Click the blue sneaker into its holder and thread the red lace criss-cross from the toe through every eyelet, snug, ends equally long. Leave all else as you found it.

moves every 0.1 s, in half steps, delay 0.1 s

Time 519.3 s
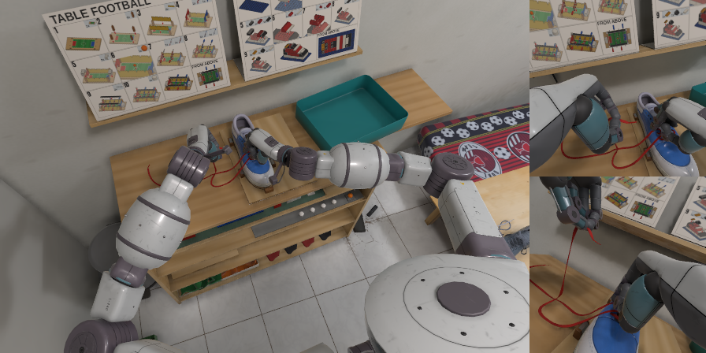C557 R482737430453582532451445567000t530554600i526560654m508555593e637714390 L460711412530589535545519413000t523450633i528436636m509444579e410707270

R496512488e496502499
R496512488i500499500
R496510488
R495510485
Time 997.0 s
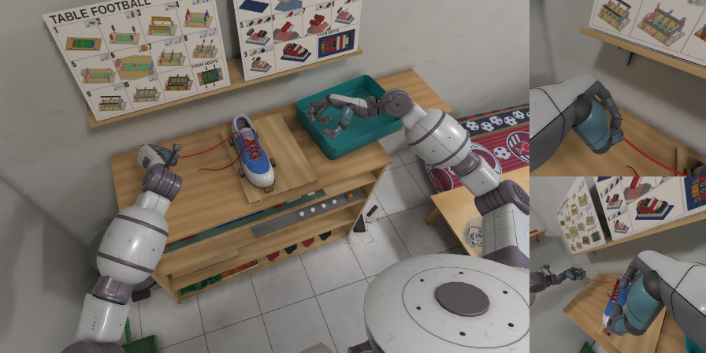C557 R539703428430548447436492577019t524531633i525586635m508554593e678722372 L420719414527568568592503460000t525450633i529436636m509444579e407707258

R498490499477492517500t500504500i501495500 L547410457541536481500e488478415
R494488498477492517500t500504500i500499500 L556416467537530479500e493484436
R494486500477494517500t500498499i500498499m500500499 L569420478532524477500
R494484500476494519500t500497500i500499500m500501500 L581424487525518477500
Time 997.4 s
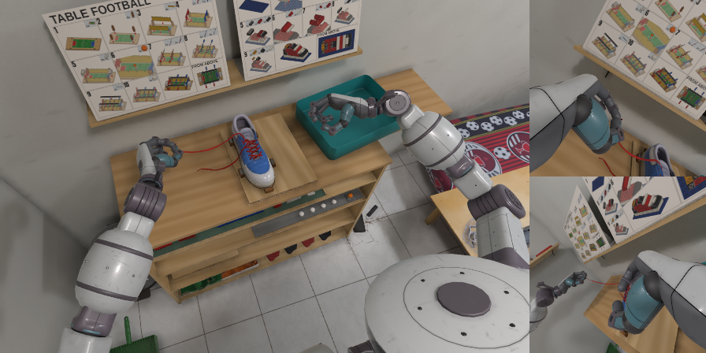C557 R539700427428529437433497574010t524536633i526579635m508554593e675728371 L431700406551543575581505442000t525450633i529436636m509444579e404703240

R485486501476494519500t500500499i500498500m500501500 L592426493521516476500t501493497i501508495
R474484501476494519500t500503500m500500501 L595428496521514476500t501492496i501509494
R462484499476502532500t500504500 L594430498521514476500
R453486500473512546500t500501500i500498500m500499500 L593436501521514476500e511538536
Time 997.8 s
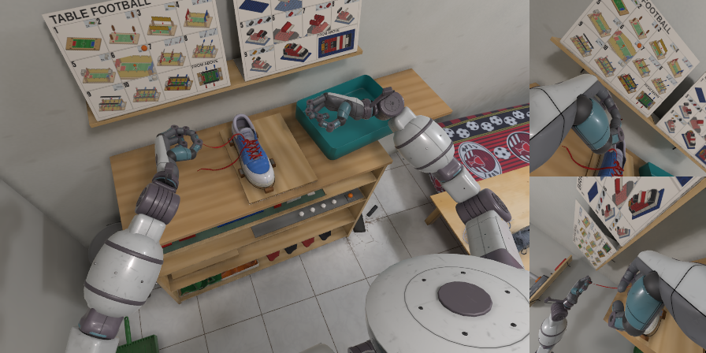C557 R535695427428508431430499572010t524536633i526578635m508555593e668734371 L451683404564522574575502434000t524450633i528436636m509444579e405705240

R444488501472518554500t501504498i501495498m500500497 L595444508521514478500t501493497i502508495e516546550
R437486503472518556500t500502500i500501500m500500499 L596456515518514479500t501492496i502509494e523556561
R432486499472518556500t500501500i500499500 L592472527513514481500e529560572
R432486495470518553500t499500501i499503501m500500502e371604434 L592484533511514483500e536558579
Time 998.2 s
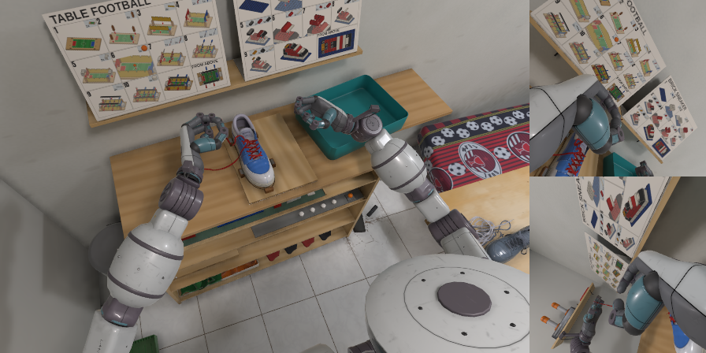C557 R523690428426468442441490580005t525539632i527576634m508554592e653755363 L471671406573502568568500427000t524450633i528436636m509444579e408715250

R436486488472510549500t500500501m500500501e367586433 L595492538509514482500t501493497i502508495e542560583
R439484480473502546500 L598494541509514482500t501496498i501506497e550562586
R439484474474496544500 L599496544508514484500t500497498i500505497e554562585
R442486471475494540500 L594498540509512486500t500496498e559560583
